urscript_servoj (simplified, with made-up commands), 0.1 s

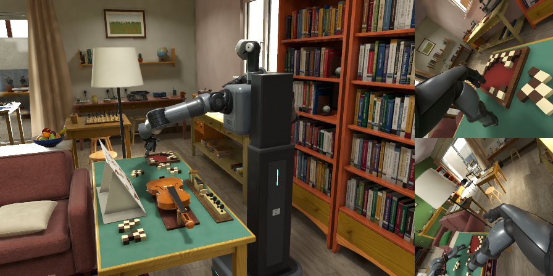R joints 28 42 10 129 83 -83 87, 517 -130 462, -11 94 -32, 95 0 -30, 96, tips 17 -13 122, 29 106 124, 6 107 125, -18 107 121. L joints -9 81 -14 109 77 -26 -25, 528 433 85, 26 12 -96, -78 61 -13, 80, tips 17 2 124, 28 -95 125, 6 -95 125, -13 -40 66. Torso joints 626. Camera -1361 962 661, 87 -43 -25, -45 -89 -2
right: servoj([0.4957, 0.7371, 0.1691, 2.2466, 1.4545, -1.4416, 1.5255])
right: rq_move(0)
right: set_thumb([0.017, -0.013, 0.122])
right: set_index([0.029, 0.106, 0.124])
right: set_middle([0.006, 0.107, 0.125])
right: set_ring([-0.018, 0.107, 0.121])
left: servoj([-0.1552, 1.4113, -0.2443, 1.9042, 1.3447, -0.4453, -0.4353])
left: rq_move(41)
left: set_thumb([0.017, 0.002, 0.124])
left: set_index([0.028, -0.095, 0.125])
left: set_middle([0.006, -0.095, 0.125])
left: set_ring([-0.013, -0.040, 0.066])
set_torso([0.626])

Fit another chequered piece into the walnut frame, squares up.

right: servoj([0.4952, 0.7375, 0.1674, 2.2483, 1.4524, -1.4411, 1.5266])
left: servoj([-0.1869, 1.4321, -0.1305, 1.7806, 1.7792, -0.6692, -0.9068])
left: rq_move(43)
